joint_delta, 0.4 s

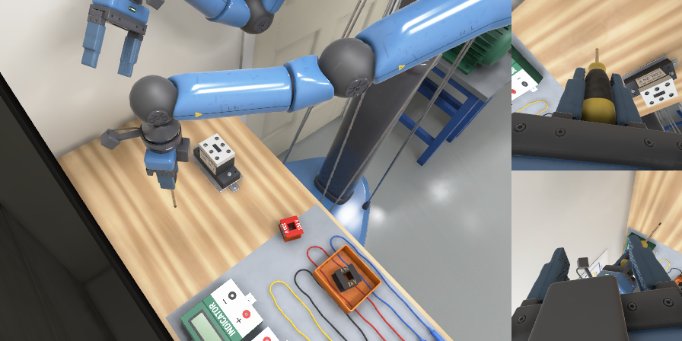R joints 20 20 116 33 -97 77, 610 -281 377, 66 35 -66, -70 -2 -71, 76. L joints -29 53 41 0 -94 162, 630 -97 227, 0 1 -100, -73 -68 0, 30. Torso joints 840. Base. Camera 834 271 911, -43 -32 -85, -71 70 9

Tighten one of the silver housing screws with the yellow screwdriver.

R503499502503499499500 L482427634498439508471 B500501501
